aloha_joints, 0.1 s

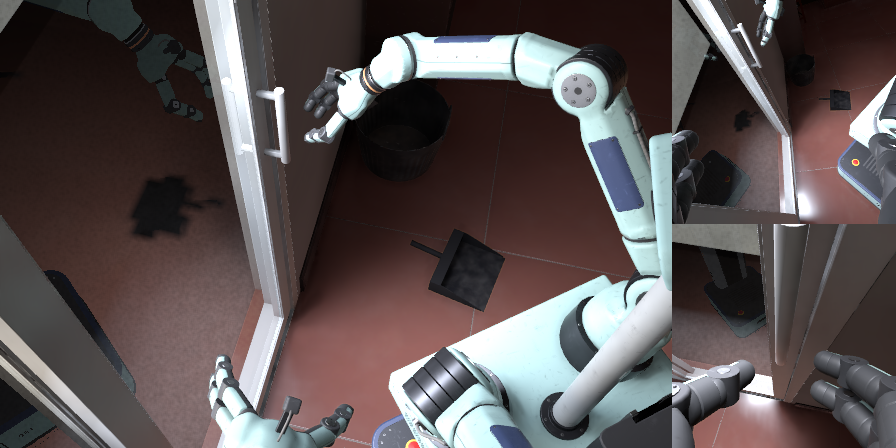R joints -25 49 -1 78 4 34 34, 730 163 1076, 34 56 -76, 86 -51 0, 54, tips 0 -39 176, 15 37 178, -15 37 178. L joints 13 -51 -37 104 -33 114 -44, 114 486 1317, 66 -34 -67, -62 -75 -23, 152, tips 0 92 177, 15 -91 178, -15 -91 178. Torso joints 532. Camera -208 554 2275, 48 -23 -85, -43 -90 0
[0.222, -0.898, -0.639, 1.819, -0.584, 1.990, -0.768, 1.00, 0.000, 0.092, 0.177, 0.015, -0.091, 0.178, -0.015, -0.091, 0.178, -0.441, 0.849, -0.009, 1.353, 0.064, 0.597, 0.593, 0.35, 0.000, -0.039, 0.176, 0.015, 0.037, 0.178, -0.015, 0.037, 0.178, 0.532]

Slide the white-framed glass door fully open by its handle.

[0.221, -0.897, -0.640, 1.819, -0.584, 1.989, -0.768, 1.00, 0.000, 0.092, 0.177, 0.015, -0.091, 0.178, -0.015, -0.091, 0.178, -0.449, 0.863, -0.014, 1.330, 0.061, 0.607, 0.597, 0.32, 0.000, -0.035, 0.176, 0.015, 0.033, 0.178, -0.015, 0.033, 0.178, 0.532]
